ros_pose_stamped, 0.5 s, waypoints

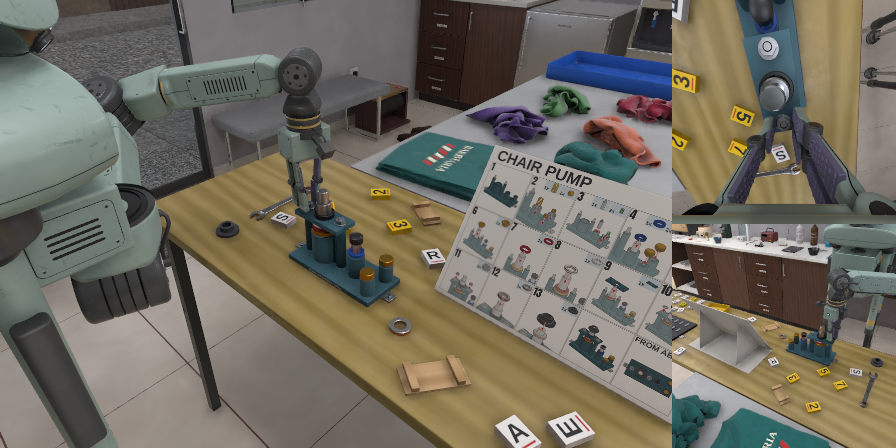R 611 52 136, 0 0 -100, -98 18 0, 21. Base. Camera 83 -575 598, 58 61 -54, 71 -70 -2
pose: {position: {x: 0.6115, y: 0.0521, z: 0.1356}, orientation: {x: 0.639, y: -0.769, z: 0.000, w: 0.000}}
gripper: {position: 0.0215}
base: {forward: 0.0000, left: 0.0000, turn_left: 0.000}

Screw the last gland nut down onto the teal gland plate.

pose: {position: {x: 0.6114, y: 0.0522, z: 0.1354}, orientation: {x: 0.140, y: -0.990, z: 0.001, w: 0.001}}
gripper: {position: 0.0125}
base: {forward: 0.0000, left: -0.0001, turn_left: 0.000}
